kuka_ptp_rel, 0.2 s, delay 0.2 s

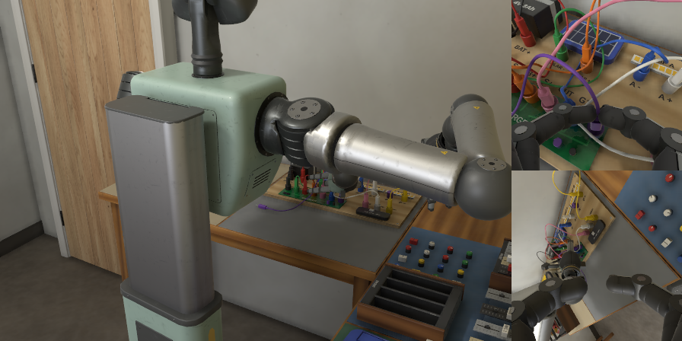R joints 110 101 -103 130 -53 8 -102, 477 -349 283, 55 44 -71, -48 -52 -70, 16, tips 0 -18 129, 23 102 130, 0 16 131, -23 102 129. L joints 62 -6 -87 55 -59 -83 -111, 681 -5 67, 73 42 -55, 49 -87 -1, 1, tips 0 11 130, 23 -100 131, 0 -8 131, -23 -102 130. Torso joints 779. Base. Camera -797 -755 849, 73 55 -40, 59 -81 -3

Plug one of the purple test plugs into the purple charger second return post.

R: PTP_REL {A1 -0.02, A2 -0.09, A3 -0.03, A4 -0.08, A5 0.03, A6 0.00, A7 0.01}
R: GRIP(15.5)
L: PTP_REL {A1 0.04, A2 -0.03, A3 -0.08, A4 -0.11, A5 0.10, A6 0.12, A7 -0.07}
L: GRIP(0.6)
L: SET_thumb({thumb_x 0.0, thumb_y -1.5, thumb_z -2.1})
L: SET_index({index_x 0.0, index_y 4.7, index_z 3.5})
L: SET_middle({middle_x 0.0, middle_y 1.9, middle_z -1.6})
L: SET_ring({ring_x 0.0, ring_y 3.3, ring_z 2.8})
